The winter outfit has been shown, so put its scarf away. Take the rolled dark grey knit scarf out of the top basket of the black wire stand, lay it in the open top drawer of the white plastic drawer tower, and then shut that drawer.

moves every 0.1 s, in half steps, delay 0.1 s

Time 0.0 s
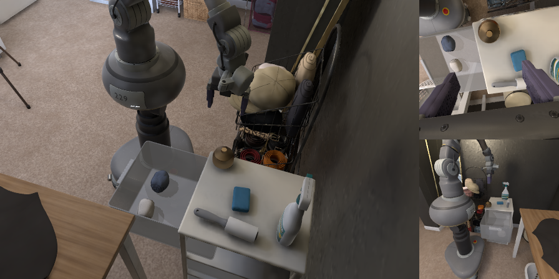C550 R516667419500600500595500470094e471552463

hold
R511496507498500498500
R528490517494500499494
R552482530490500497500
R575474544485500494495
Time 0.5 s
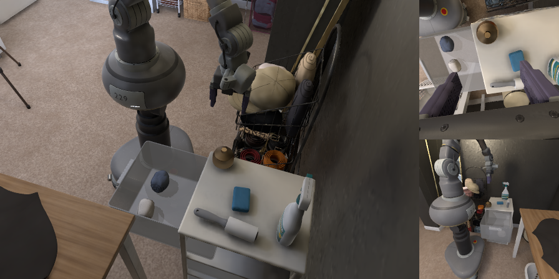C550 R520666421501600497595499470088e473551466

R595466556481502492500
R610460564477502491495
R618458569477502491500
R621458571477500491496
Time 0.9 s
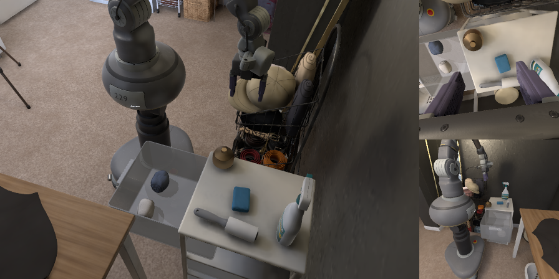C550 R537660431505599485595491470078e477551475

R621460571477500491500
R623462573475500491500
R623470575477500491500
R625480574479500490500
